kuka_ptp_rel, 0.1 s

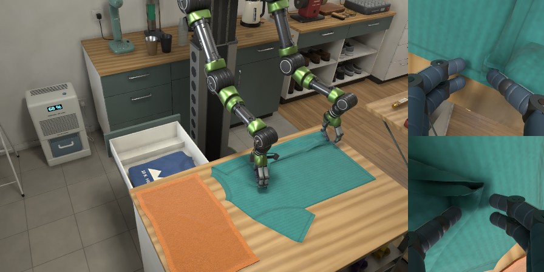R joints -6 32 48 6 -95 20, 663 -172 836, 38 -10 -92, 89 -23 40, 31, tips 0 -25 145, 12 23 146, -12 23 146. L joints 12 22 65 0 -112 0, 573 330 839, 24 5 -97, -95 -20 -25, 23, tips 0 21 146, 12 -20 147, -12 -19 147. Torso joints 724. Base. Camera 1454 -877 1901, -69 37 -62, 45 89 2

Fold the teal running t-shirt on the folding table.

R: PTP_REL {A1 0.08, A2 -0.24, A3 1.13, A4 -0.69, A5 0.49, A6 -1.53}
R: GRIP(39.4)
R: SET_thumb({thumb_x 0.0, thumb_y -1.7, thumb_z 0.3})
R: SET_index({index_x 0.0, index_y 2.0, index_z 0.1})
R: SET_middle({middle_x 0.0, middle_y 1.8, middle_z 0.0})
L: PTP_REL {A1 -0.03, A2 -1.01, A3 2.29, A4 -0.31, A5 0.54, A6 -1.04}
L: GRIP(34.1)
L: SET_thumb({thumb_x 0.0, thumb_y 1.2, thumb_z 0.1})
L: SET_index({index_x 0.0, index_y -1.3, index_z 0.2})
L: SET_middle({middle_x 0.0, middle_y -1.4, middle_z 0.2})
